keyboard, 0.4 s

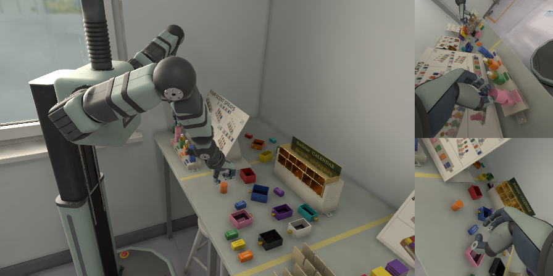R 67 580 790, -1 100 -1, 77 1 64, 12, tips 14 22 91, 14 57 91, 6 37 63, -8 34 56. L -139 588 1288, 0 100 0, -63 0 77, 11, tips 13 -27 104, 20 -51 105, 5 -51 105, -9 -34 55. Base. Camera 708, 1 46 89, 100 -2 0

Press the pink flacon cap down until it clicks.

R> x1 L> f1 x4 thumb 0 -1 1 index 1 1 0 middle 0 1 -1 ring 1 0 0
